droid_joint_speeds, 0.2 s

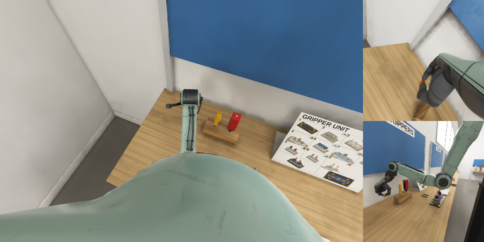R joints -11 12 98 -3 -75 -5, 635 109 144, -3 -10 -99, 97 23 -5, 3, tips 22 38 129, 25 67 131, 8 53 77, -14 51 68. Torso joints 828. Base. Camera 96 16 942, 49 12 -86, 24 -97 0

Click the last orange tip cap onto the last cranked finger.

[0.30, -0.42, 0.89, 0.08, -0.49, -0.15, 1.00, 0.000, 0.000, 0.000, 0.000, 0.000, 0.000, 0.000, 0.000, 0.000, 0.000, 0.000, 0.000, 0.000, 0.000, 0.000, 0.00]
